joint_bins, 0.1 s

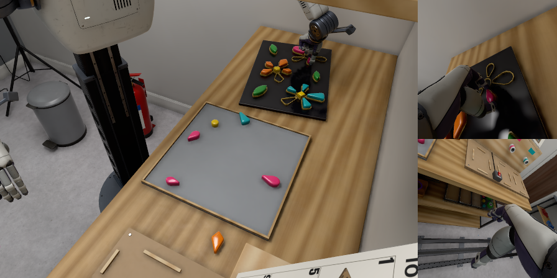R joints 81 124 -147 141 -15 -27 75, 190 -370 85, 0 0 -100, 100 0 0, 96, tips 15 -12 123, 21 106 124, 4 106 125, -13 107 122, -28 104 102. L joints 78 86 -128 75 72 -67 143, 239 726 33, 1 1 -100, 77 -64 0, 18, tips 15 -24 125, 15 -68 125, 7 -45 63, -10 -42 56, -22 -42 51. Torso joints 783. Base. Camera 876 -247 724, -56 40 -73, 60 80 -2

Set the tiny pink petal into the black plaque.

128 128 128 128 128 128 128 255 128 128 128 128 128 128 128 128 128 128 128 128 128 128 128 128 128 128 128 128 128 128 7 128 132 129 128 125 129 128 128 128 128 128 128 128 128 128 128 128 128 128
